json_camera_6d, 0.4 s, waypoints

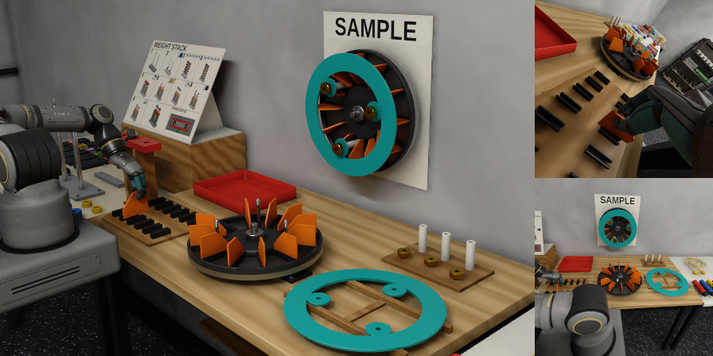R -323 41 1665, 15 91 40, 64 22 -74, 1, tips 13 32 105, 18 45 106, 3 46 105. Base. Camera 1430, -4 -95 -31
{"arm": {"position": [-0.323, 0.041, 1.665], "rotation": [0.755, -0.363, 0.546, 0.639, 0.217, -0.738], "gripper": 0.001, "thumb": [0.013, 0.032, 0.105], "index": [0.018, 0.045, 0.106], "middle": [0.003, 0.046, 0.105]}, "base": [0.000, 0.000, 0.000]}

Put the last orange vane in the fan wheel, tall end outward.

{"arm": {"position": [-0.312, -0.032, 1.631], "rotation": [0.578, -0.396, 0.714, 0.808, 0.153, -0.569], "gripper": 0.000, "thumb": [0.013, 0.038, 0.103], "index": [0.018, 0.040, 0.104], "middle": [0.003, 0.046, 0.105]}, "base": [0.000, 0.000, 0.000]}
